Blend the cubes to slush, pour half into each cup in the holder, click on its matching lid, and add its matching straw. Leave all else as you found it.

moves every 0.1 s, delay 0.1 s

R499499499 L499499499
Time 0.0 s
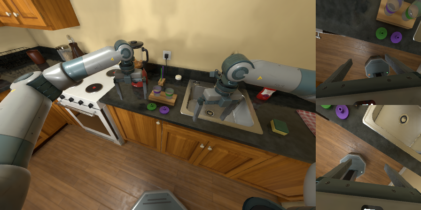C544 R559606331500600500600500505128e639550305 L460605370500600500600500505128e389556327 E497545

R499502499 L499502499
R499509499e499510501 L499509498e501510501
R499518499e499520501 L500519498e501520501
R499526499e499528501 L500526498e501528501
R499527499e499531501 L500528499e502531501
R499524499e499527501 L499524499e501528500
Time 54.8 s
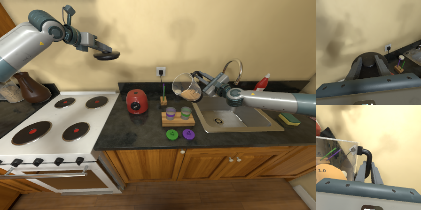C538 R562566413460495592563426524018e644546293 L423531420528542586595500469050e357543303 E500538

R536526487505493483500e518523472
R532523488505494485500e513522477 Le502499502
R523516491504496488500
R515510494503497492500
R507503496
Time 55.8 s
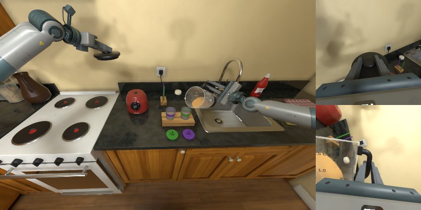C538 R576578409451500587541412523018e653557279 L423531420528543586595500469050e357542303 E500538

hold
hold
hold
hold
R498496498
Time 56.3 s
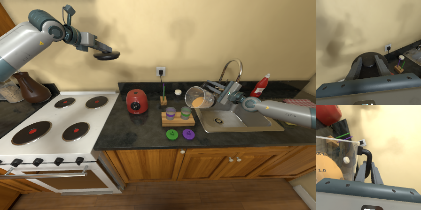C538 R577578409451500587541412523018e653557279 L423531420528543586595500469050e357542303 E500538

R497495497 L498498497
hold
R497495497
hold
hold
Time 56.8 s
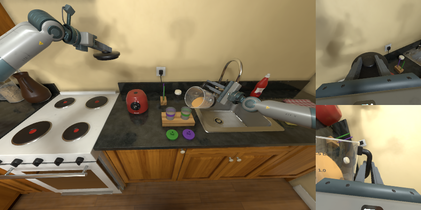C538 R576578409451500587541412523018e653556279 L422531420528543586595500469050e357542303 E500538

L499499498
hold
R498495498501500499500
R497494497
R494491496503500497500
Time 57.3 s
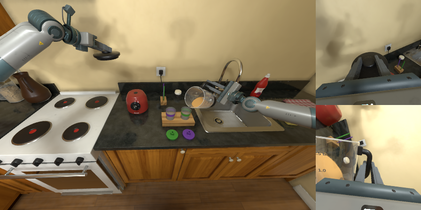C538 R576578409451500587540411523018e653556279 L422531420528543586595500469050e357542302 E500538

R491489494505500495500
R488487493506501492500
R486486491507501491500
R486486491507500491500
R487487491506499491500
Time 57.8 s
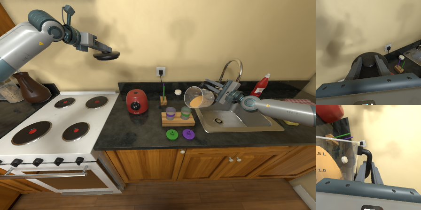C538 R573575407452499587532407517018e652553280 L422531420528543586595500469050e357542302 E500538

R489489493505499493500
R491490494504500494500 L499498498
R492490495504500495500
R493492495503500496500
R494492495503500496500
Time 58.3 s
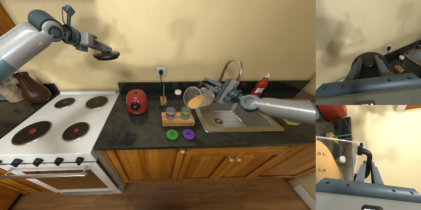C538 R569572405451499587524404512018e652550281 L422531420528543586595500469050e357542302 E500538

R495493496
R496494496503500497500
R496494496
R496494496503500497500
R496494496502500497500
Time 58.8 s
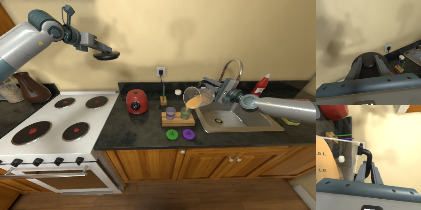C538 R568571404451498587520402509018e652549281 L422531420528542586595500469050e357542302 E500538

R496494497502500497500
R496494497502500497500
R495495496502500497500
R496495496502500497500
R496495496
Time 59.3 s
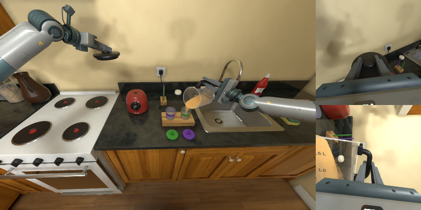C538 R566570404451499587516402508018e652547281 L422531420528542586595500469050e357542302 E500538

R496495496502500498500
R496495497502500498500
hold
R498496498
hold
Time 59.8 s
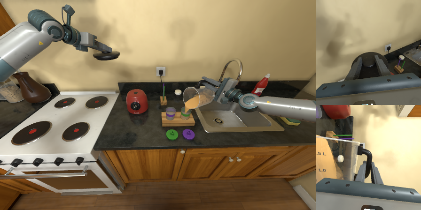C538 R565570403451498587515401507018e651546282 L422531420528542586595500469050e357542303 E500538

hold
hold
hold
hold
hold
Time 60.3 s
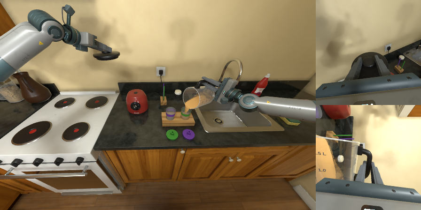C538 R565570403451498587515401506018e651546282 L422531420528542586595500469050e357542303 E500538

hold
hold
hold
hold
hold
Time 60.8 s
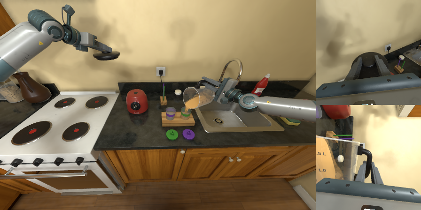C538 R565570403451498587515401506018e651546282 L422531420528542586595500469050e357542303 E500538

hold
hold
hold
hold
hold
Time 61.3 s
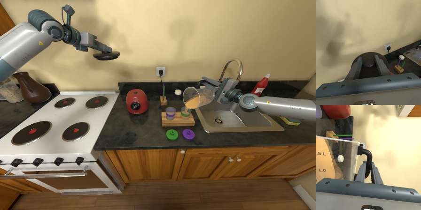C538 R565570403451498587515401506018e651546282 L422531420528542586595500469050e357542303 E500538

hold
hold
hold
hold
hold
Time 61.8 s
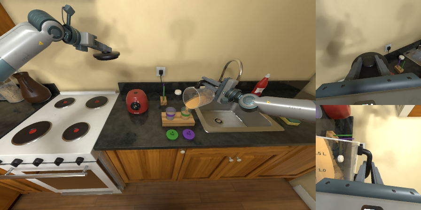C538 R565570403451498587515401506018e651546282 L422531420528542586595500469050e357542303 E500538

hold
R500496498
R502498500500500501500
R506500501499500504500e500504501
R510503504497500507500
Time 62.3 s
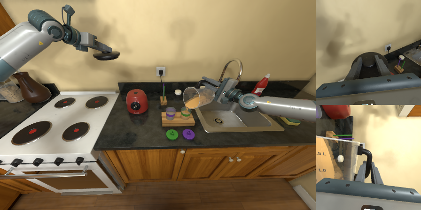C538 R566570403451498587515401507018e651546281 L422531420528542586595500469050e357542303 E500538

R513506506495500509500
R514507507494500510500
R513507506495500510500
R510505504496500508500
R507502502498500505500
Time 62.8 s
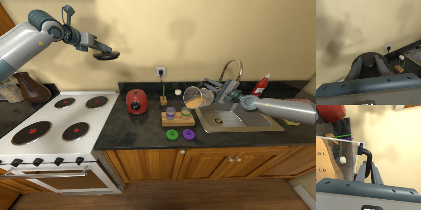C538 R570573406451498587529405514018e652551281 L422531420528543586595500469050e357542303 E500538

R504500500499500503500
hold
hold
R500497499
hold
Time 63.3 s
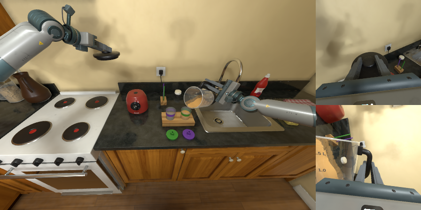C538 R572574407451498587532407516018e653554280 L422531420528542586595500469050e357542303 E500538

hold
hold
hold
hold
hold
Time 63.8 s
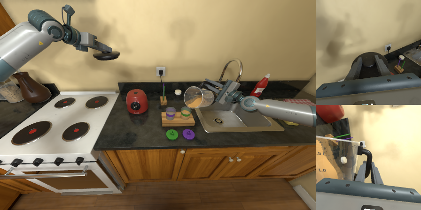C538 R572575407451498587532407516018e653554280 L422531420528542586595500469050e357542303 E500538

hold
hold
hold
hold
hold
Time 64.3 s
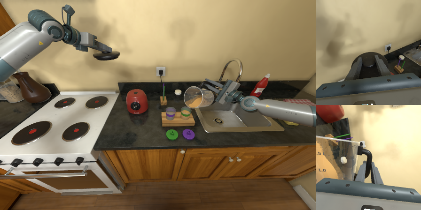C538 R572575407451498587532407516018e653554280 L422531420528542586595500469050e357542303 E500538

hold
R496495497501500499500
R491493497
R482490496502500498500
R473489495502500497500
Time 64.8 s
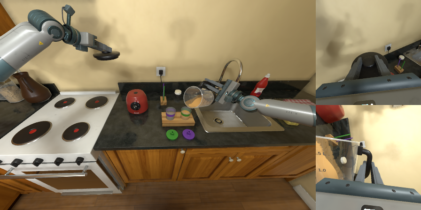C538 R571574407451498587531406516018e652553280 L422531420528543586595500469050e356542303 E500538

R463487495503500496500e486480523
R456487494502500496500
R453487495502500496500
R452489494502500497500
R455490494503500496500
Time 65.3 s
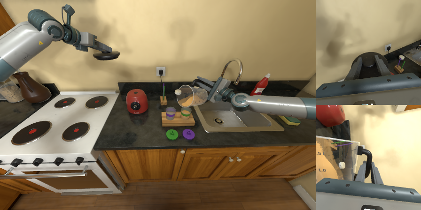C538 R556570406451499587527405513018e648545288 L422531420528543586595500469050e357542303 E500538

R460492494503500496500e478484528
R469493494503499495500
R476494494504499495500
R484496493504500494500
R488496494504500494500
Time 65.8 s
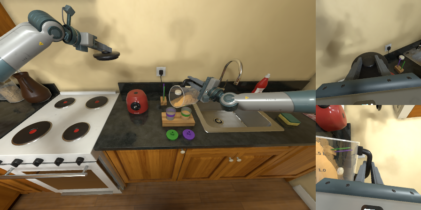C538 R543569404451498587521403510018e641540297 L422532420528542586595500469050e357543302 E500538

R492496494503500495500
R494496495503499496500
R495497495503500497500
R496497496503500497500
R496497496502500497500
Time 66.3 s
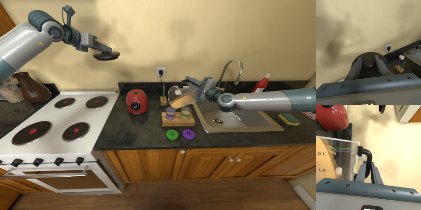C538 R540569402451498587516401507018e639538299 L422532420528542586595500469050e357543302 E500538

R496497496502500497500
R496496496502500496500
R496496496503500496500
R496496496
R496496496503500497500
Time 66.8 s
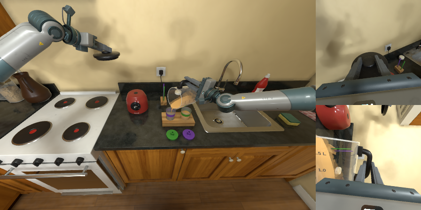C538 R538569402451498587511401505018e638537300 L422532420528542586595500469050e357543302 E500538

R495496496503500497500
R495495496503500496500
R494494495503500496500e497501504
R494493495503500496500e497503504
R494493495503500496500e498501503
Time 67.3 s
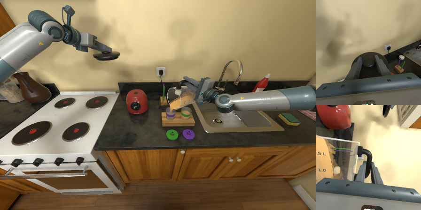C538 R536568401451498587507400502018e637536301 L422532420528542586595500469050e357543302 E500538

R494494495503500495500e498500503
R493494494503499495500e495495504
R493493494504499494500e495494504
R491492493504500494500
R490492492505500492500
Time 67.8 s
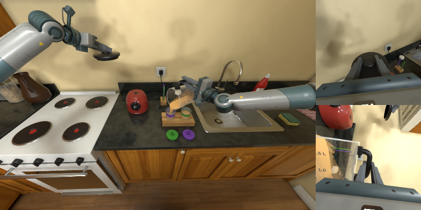C538 R534567399450498587501400499018e636536302 L422532420528542586595500469050e357543302 E500538

R487492491506500491500e491495508
R485491490507500490500e493501508
R483491490507500490500
R483492489507500489500
R482493488507499489500
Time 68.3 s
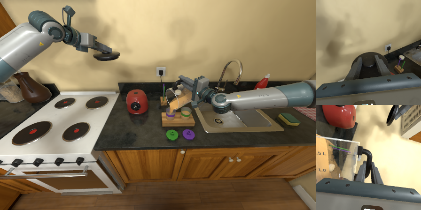C538 R528565396451498587489401492018e634534304 L422532420528542586595500469050e357543302 E500538

R483493488507499489500
R484493489506499489500
R486494490506500490500e490494508
R489495492505500492500e492500507
R492496494e497505505
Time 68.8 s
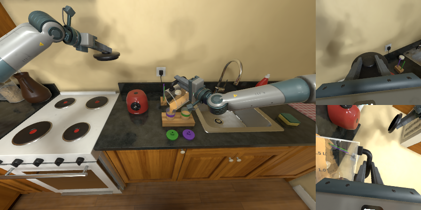C538 R522563392450499587476404485018e629529307 L422532420528542586595500469050e357543302 E500538

hold
R498497497502500498500
R500497498
hold
hold
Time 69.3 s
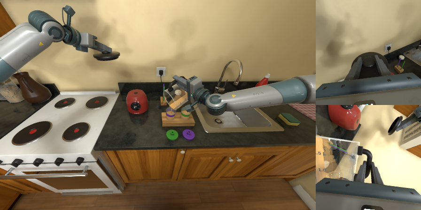C538 R520563392450498587474405483018e628531308 L422532420528542586595500469050e357543302 E500538

hold
hold
hold
hold
hold
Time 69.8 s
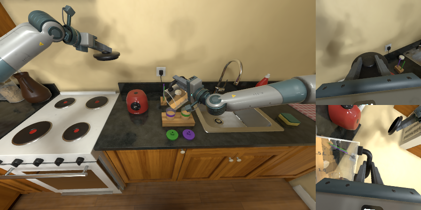C538 R521563392450498587474405483018e628531308 L422532420528542586595500469050e357543302 E500538

hold
hold
hold
hold
hold
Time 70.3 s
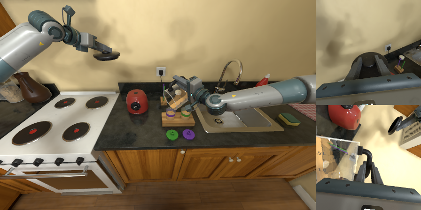C538 R521563392450498587474405483018e628531308 L422532420528542586595500469050e357543302 E500538

hold
hold
hold
hold
hold
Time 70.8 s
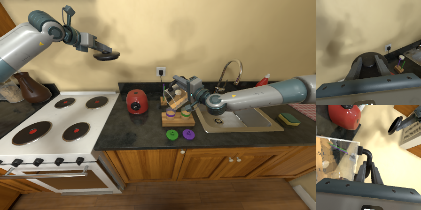C538 R521563392450498587474405483018e628531308 L422532420528542586595500469050e357543302 E500538

hold
hold
hold
hold
hold
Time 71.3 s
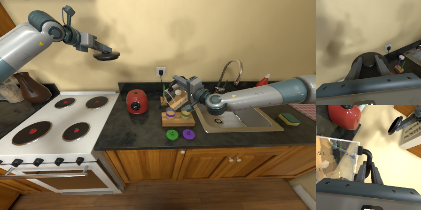C538 R521563392450498587474405483018e628531308 L422532420528542586595500469050e357543302 E500538

hold
hold
hold
hold
hold
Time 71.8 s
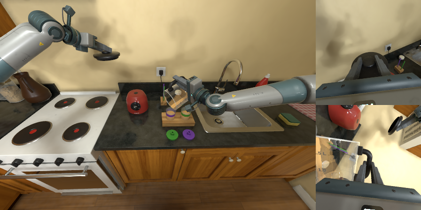C538 R521563392450498587474405483018e628531308 L422532420528542586595500469050e357543302 E500538

hold
hold
hold
hold
hold
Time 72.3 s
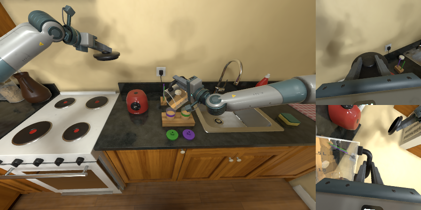C538 R521563392450498587474405483018e628531308 L422532420528542586595500469050e357543302 E500538

R502498500500500500500
R506498501499500502500
R512500505498500505500
R518501507496500508500
R523504511494500512500
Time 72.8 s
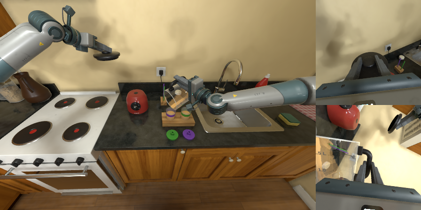C538 R523563393450498587478403486018e630532307 L422532420528542586595500469050e357543302 E500538

R527505513492500514500
R529506514492500516500
R529507514491500516500e514521488
R528507513491500516500
R528505513491501516500
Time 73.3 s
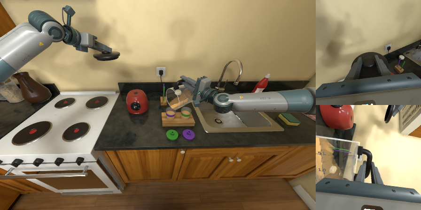C538 R533566399450498586501400498018e637541302 L422532420528542586595500469050e357543302 E500538

R527503513491501517500
R526503513490501517500
R525503512490501517500
R524503511491500517500
R523503510491500517500
